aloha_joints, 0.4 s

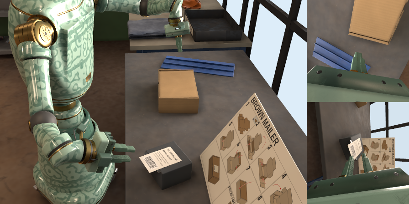R joints 27 33 43 80 118 -122 -113, 502 -513 135, 69 58 -44, 34 27 90, 25. L joints 77 42 -58 103 113 -125 19, 539 212 161, 19 -6 -98, -96 -23 -17, 0. Torso joints 280. Base. Camera 736 -1193 794, -19 81 -55, 97 23 0
[1.347, 0.727, -1.014, 1.800, 1.979, -2.177, 0.336, 0.00, 0.477, 0.584, 0.752, 1.398, 2.065, -2.121, -1.974, 0.23, 0.280, 0.000, 0.000, 0.000]

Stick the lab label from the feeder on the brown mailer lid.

[1.346, 0.726, -1.014, 1.798, 1.978, -2.177, 0.334, 0.00, 0.484, 0.532, 0.794, 1.312, 1.996, -2.110, -2.121, 0.23, 0.281, 0.000, 0.000, 0.000]
